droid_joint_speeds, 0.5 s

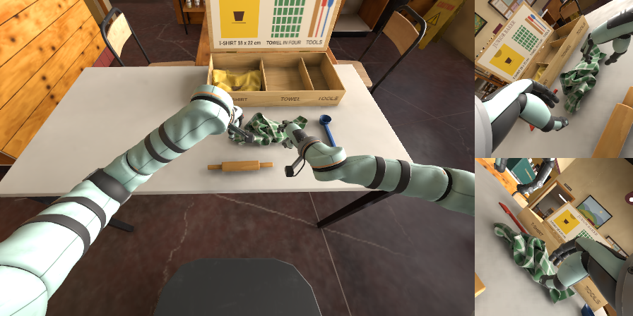R joints 53 63 -64 121 10 -60 100, 547 -150 818, 48 15 -87, 83 26 50, 30, tips 13 18 104, 18 61 106, 3 61 105. L joints 59 22 -38 110 63 -118 86, 523 5 877, 5 -2 -100, -96 29 -5, 30, tips 13 -18 105, 18 -60 105, 3 -60 105. Torso joints 178. Base. Head 0 46. Camera 180 -1 1280, 53 0 -85, 0 -100 0

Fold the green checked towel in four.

[0.01, -0.15, 0.00, -0.24, -0.15, 0.14, -0.02, 0.62, 0.000, 0.000, 0.000, 0.000, 0.000, 0.000, 0.000, 0.000, 0.000, 0.00, 0.00, 0.00, 0.00, 0.00, 0.00, 0.00, 0.63, 0.000, 0.000, 0.000, 0.000, 0.000, 0.000, 0.000, 0.000, 0.000, 0.000, 0.000, 0.000, 0.000, 0.00, 0.00]
